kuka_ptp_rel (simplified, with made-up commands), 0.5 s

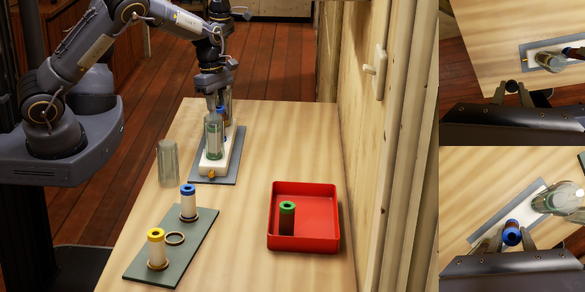R joints -23 48 18 88 -46 63 -83, 481 22 131, 16 -11 -98, -56 -83 0, 35. L joints -9 20 -8 95 -19 67 -5, 458 247 212, 0 0 -100, -26 -97 0, 26. Torso joints 482. Base. Camera 700 -1549 839, -12 88 -46, 99 13 -1

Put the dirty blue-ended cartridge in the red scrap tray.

R: PTP_REL {A1 -2.97, A2 0.13, A3 -2.84, A4 -4.50, A5 4.56, A6 5.54, A7 13.67}
R: GRIP(0.0)
L: PTP_REL {A1 0.05, A2 0.18, A3 0.00, A4 -0.23, A5 0.04, A6 0.08, A7 -0.07}
L: GRIP(0.0)
